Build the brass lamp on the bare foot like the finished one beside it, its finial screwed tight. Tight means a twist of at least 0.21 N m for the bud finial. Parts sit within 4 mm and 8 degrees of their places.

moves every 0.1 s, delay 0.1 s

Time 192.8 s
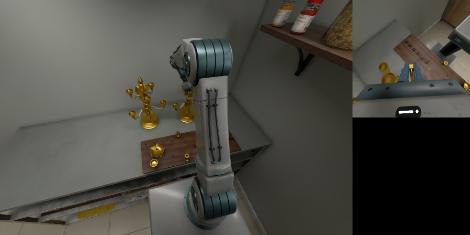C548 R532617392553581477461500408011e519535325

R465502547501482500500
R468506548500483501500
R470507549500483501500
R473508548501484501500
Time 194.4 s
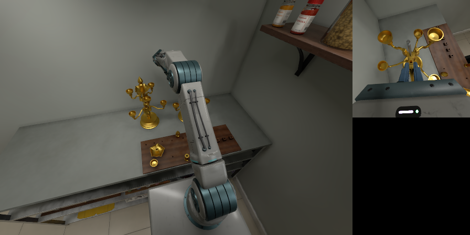C548 R515625428557582501502500400011e509557346

R511507501500503500500
R505507500
R502506500
R500504500
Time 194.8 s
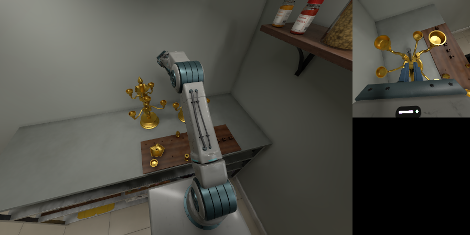C548 R518628428557582499499500400011e510558346

hold
hold
hold
R500504500
R500508500
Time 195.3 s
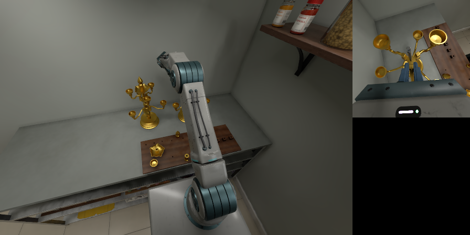C548 R518629428557582500499500400011e510558347

R500511500
R500510500
R500507500
hold
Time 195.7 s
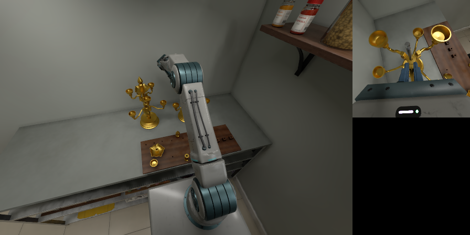C548 R518633428557582500499500400011e509559347

hold
R500502500500500500514
hold
hold
